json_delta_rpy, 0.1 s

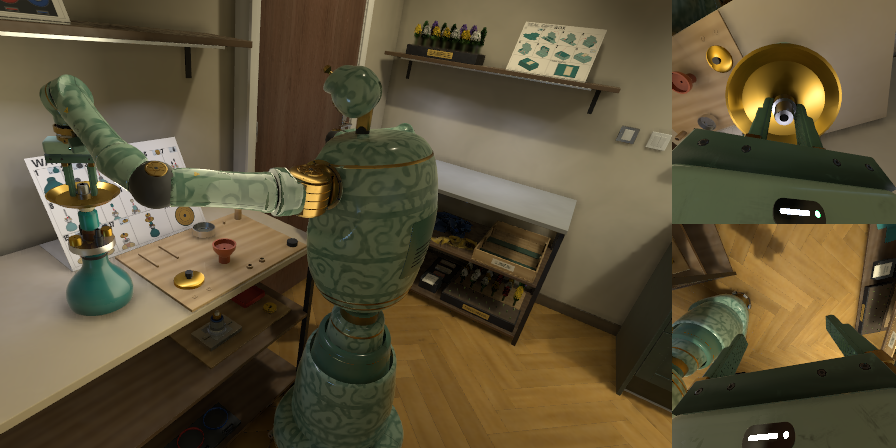R 192 -568 175, 0 0 -100, 0 -100 0, 110. L 523 511 314, 0 0 -100, 58 81 0, 31. Base. Camera -384 918 716, 44 -78 -44, -83 -54 13

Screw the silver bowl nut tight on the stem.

{"left": {"grip": 0.40}}
